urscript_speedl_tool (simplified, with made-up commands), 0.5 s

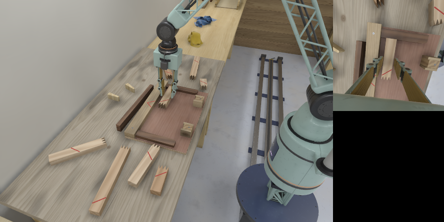R 7 724 978, 0 100 0, 94 0 -34, 44. Base. Camera 786, 0 66 75, 100 0 0

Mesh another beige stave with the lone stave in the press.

speedl(in_tool([-0.146, 0.016, -0.076, 0.00, 0.00, 0.04]), a=5)
rq_move(160)
set_base([0.000, 0.000, 0.000])
